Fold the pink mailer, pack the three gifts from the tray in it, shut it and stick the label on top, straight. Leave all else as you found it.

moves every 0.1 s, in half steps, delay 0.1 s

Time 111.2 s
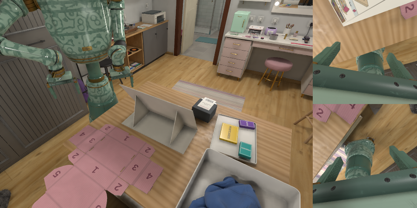C540 R371634436500600500406500465110e302556442 L443642461500600500406500465110e433602532

hold
Le520500502
Le555498505
Le581494505
Le591488502
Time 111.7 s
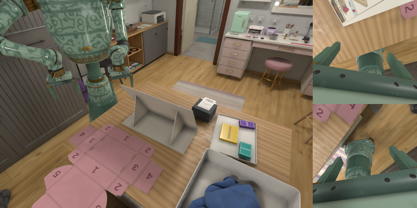C540 R371634436500600500406500465110e302556442 L443642461501600500406501465110e443601532

Le592480496
R498498501 L498498501e591472492
Le590464487
Le586458483
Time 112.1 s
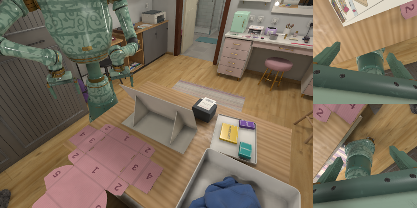C540 R371634436500600500406500465110e302556442 L443642461501600500406501465110e461596531

L501500502e578452479
Le572448475
Le564444472
Le557444469
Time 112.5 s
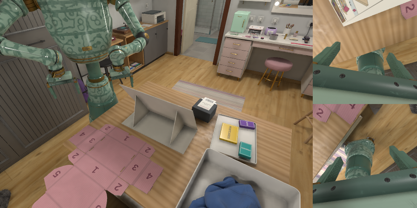C540 R371634436500600500406500465110e302556442 L443642461501600500406501465110e476586526

Le551442467
L502496503e543442468
L513476507e539448484
L527452512
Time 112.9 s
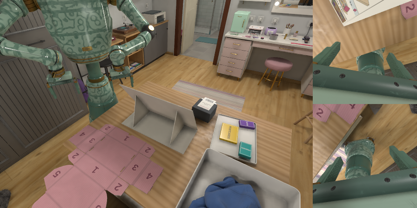C540 R371634436500600500406500465110e302556442 L444640462501600499406501465110e485574520

L537430517501494502500
L543418519501488502500
L549412520500482500500
L549410520502478499500
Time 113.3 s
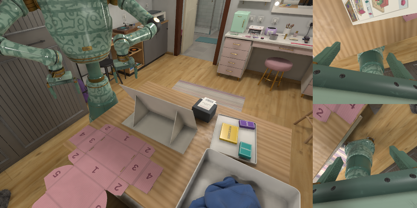C540 R371634436500600500406500465110e302556442 L453624465500600499409500458110e495565524

L549410520502476499500
L549410520502474499500
L549410520501474502500
L549410520501474502500
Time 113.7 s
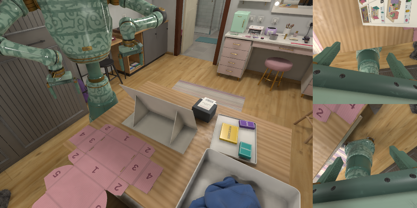C540 R371634436500600500406500465110e302556442 L463606470500600499419500442110e503552530

L551410518500476500500
L551410518502476499500
L549410520502474499500
L549410520502474499500
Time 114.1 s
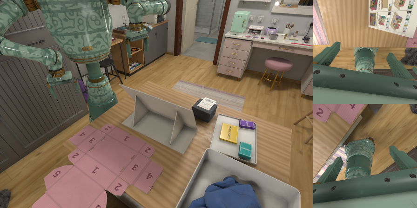C540 R371634436500600500406500465110e302556442 L472589473500600499429500430110e507543535

L549410520500476500500
L548412518501476502500
L538428516501474502500
L527446512502476499500
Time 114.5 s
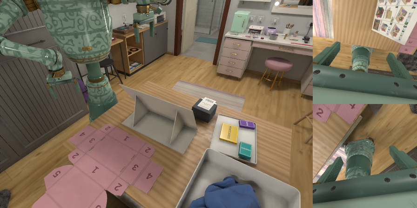C540 R371634436500600500406500465110e302556442 L482571477499600499442499418110e510531542

L516470507502484499500
hold
hold
hold
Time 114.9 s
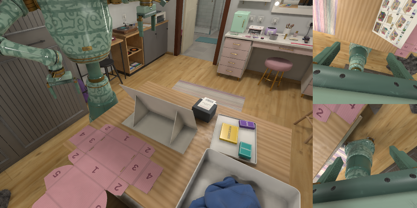C540 R371634436500600500406500465110e302556442 L485566478500600500451500413110e511527544

B500499501
B500494505
B501487512
B501479519
B502471525
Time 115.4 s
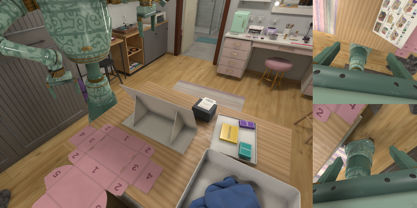C540 R370634435500600500407500463110e300556438 L483566480500600500452500412110e506527546

B502464530
B503458536
B504454541
B505449545
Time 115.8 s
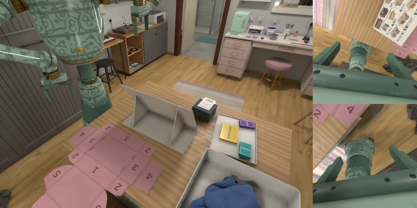C540 R365634428500600500411500455110e296556424 L474566483500600500461500408110e489527552

B505445548
B505442551
B505441552
L500498500 B505439553
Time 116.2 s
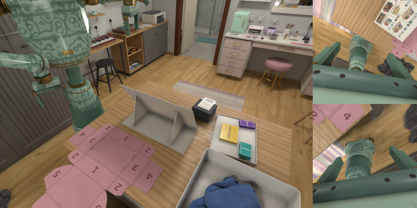C540 R360634417500600500418500442110e292556403 L460566487500600500474500403110e465527558

B505440552
B505442551
B505444549
B505448546
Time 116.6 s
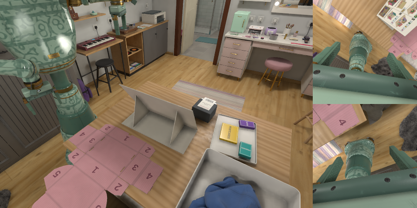C540 R356634405500600500428500431110e291556381 L444566490500600500489500401110e439527560

B504452542
B503457537
B502463532
B502469527
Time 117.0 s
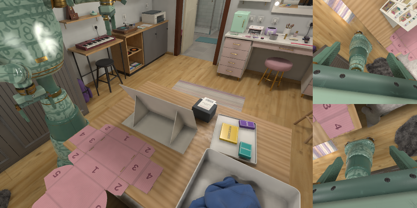C540 R355634395500600500437500423110e293556365 L432566489500600500501500400110e420527559

B502476521
B501484514
B500492507
hold
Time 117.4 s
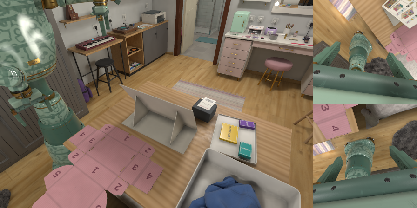C540 R355634391500600500441501419110e294556358 L426566489500600500506500400110e412527558

hold
hold
hold
hold
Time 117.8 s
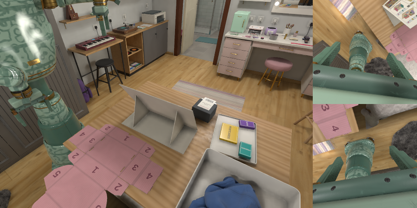C540 R355634391500600500441500419110e294556358 L427566490500600500507500400110e412527558

hold
hold
hold
hold
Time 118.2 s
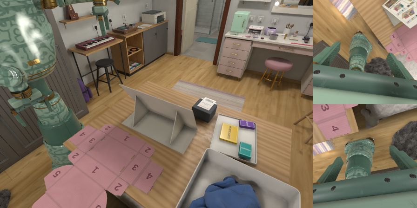C540 R355634391500600500441500419110e294556358 L426566489500600500507500400110e412527558

L499502498
L500504500
R500498500e500504497 L498508501e500504500
Re499506496 L498510501e500506503
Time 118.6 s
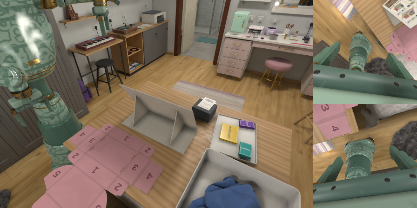C540 R355634391500600500441500419110e294556358 L427567489500600500507500400110e412528558

Re499508496 L498512501e500510500
Re499506496 L500514500e500512500
Re501508494 L500518500e500516500
Re499510493 L500520500e500518500
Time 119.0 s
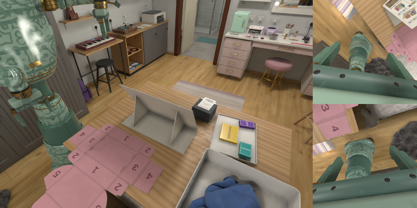C540 R355634391500600500441500419110e294558357 L426570489500600500506500400110e412529558

R498498501e499512493 L498522501e500520500
Re499512493 L498524501e501522502
Re501514492 L498526501e501526502
Re501514492 L500530500e502528499
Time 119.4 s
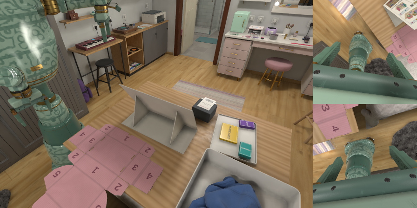C540 R355634391500600500441500419110e294561355 L426575489500600500506500400110e412535558

Re501514492 L500532500e502530499
Re501516492 L500532500e503532500
Re501518492 L498536501e501536502
Re501520492 L498538501e503536500
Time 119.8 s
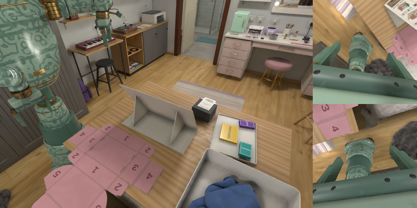C540 R354634391500600500441500419110e294564353 L427583489500600500506500400110e413542559

Re501520492 L500538500e503538500
R500498500e502520490 L500540500e503540500
Re502520490 L500542500e503542500
Re504520492 L500542500e503542500
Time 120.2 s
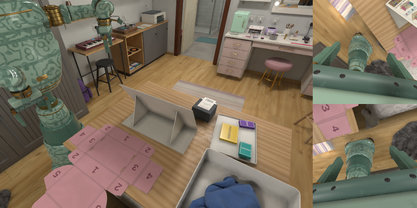C540 R355634391500600500441500419110e294568352 L427591489500600500507500400110e413550559

Re504520492 L498544501e503540500
Re504520492 L498546501e503542500
Re504520492 L500546500e503542500
Re504520492 L500546500e503542500
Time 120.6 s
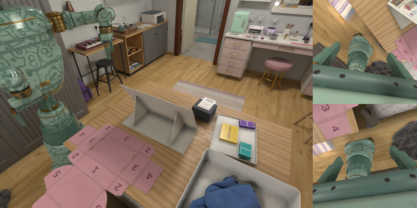C540 R354634391500600500441500419110e295573350 L427601489500600500506500400110e414559559

Re507520492 L500542500e503540500
Re507522492 L498542501e504542499
R501498502e507522492 L497542500e504544499
Re507520492 L500540500e504540499
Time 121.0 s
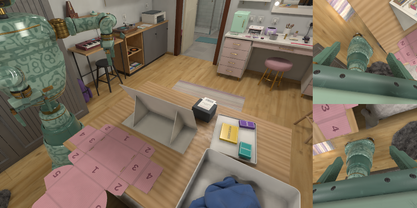C540 R355634391500600500441500419110e296577348 L427610489500600500506500400110e414568559

Re507520492 L500540500e504540499
Re507520492 L498540501e504542499
Re507520492 L498540501e504542499
Re507520492 L500540500e504540499
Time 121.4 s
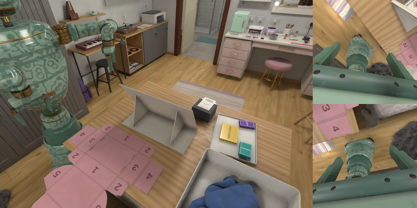C540 R355634391500600500441500419110e297580347 L427618489500600500506500400110e415574559

Re507520492 L500538500e504538499
Re507520492 L500540500e504540499
Re507520492 L498540501e506540501
Re508522494 L498540501e506542501
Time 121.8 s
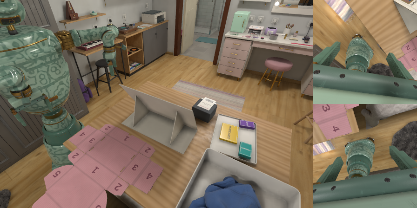C540 R355634391500600500441500419110e299585345 L427627489500600500506500400110e416585559

Re508520494 L500536500e504540499
R500500500e508516494 L500532500e506534498
Re509520493 L498536501e507538499
Re509524493 L498540501e507546499
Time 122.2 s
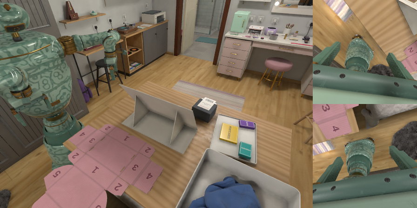C540 R355634391500600500441500419110e300589344 L427635489500600500506500400110e417593559

Re511520494 L500542500e507544499
Re511520494 L500540500e507542499
Re511520494 L498538501e507542499
Re512522493 L498536501e507542499
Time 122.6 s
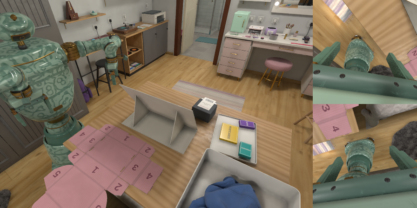C540 R355634391500600500441500419110e303594342 L427644489500600500506500400110e418602559

Re513522494 L500534500e509544498
Re512520496 L500532500e509540498
Re509516495 L498530501e506534498
Re507514497 L497528500e504530499
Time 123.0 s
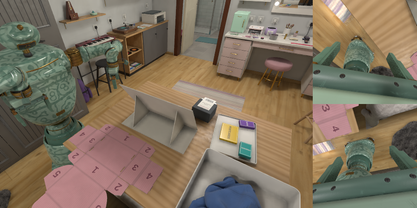C540 R355634391500600500441500419110e305598341 L427651489500600500506500400110e420611559

R498502501e507514497 L498526501e504528499
Re507514497 L498524501e504526499
Re507512497 L498522501e504524499
L500518500e503520500
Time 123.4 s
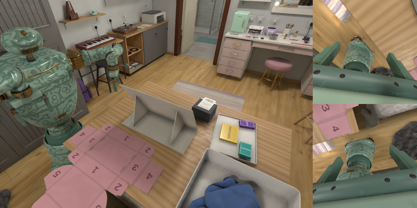C540 R355634391500600500441500419110e307600341 L427656489500600500506500400110e420616559

L498516501e501516502
Re504508499 L498514501e502516499
R500502500e506510498 L498512501e502514499
L500510500e503514498
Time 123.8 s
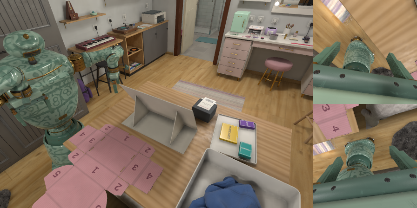C540 R355634391500600500441500419110e308602340 L426659489500600500507500400110e421619559

L500506500
hold
hold
R498500501
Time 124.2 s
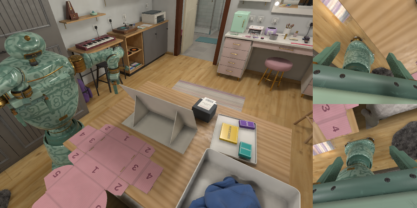C540 R355634391500600500441500419110e308602340 L426659489500600500506500400110e421620559

L500502500
hold
hold
R522510495500520497500 L495500494500510500460
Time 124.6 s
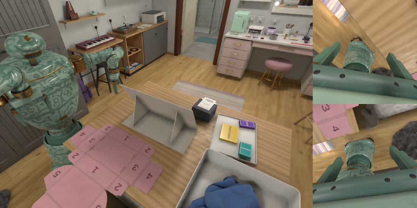C540 R355634391500600500441500419110e308602340 L427660489500600500506500400110e421620559

R547520491499540496500 L490500485500520500460
R567530485497558493500 L490500478500530500460
R576532483495570491500 L488500476500536500460
R580534485498576488500 L487500474500540500460
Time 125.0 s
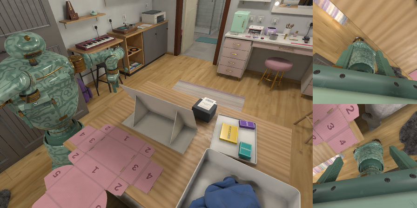C540 R367640388504600497415502447110e315606341 L425660485500600500487500401030e424621555

R582534483499578486500 L487500474500542500470
R582534483499578486500e547540514 L487500474498540501500
R580534485500578484500e547540517 L487500474498540501500
R582534483502578483500e546540519 L487500474500540500500
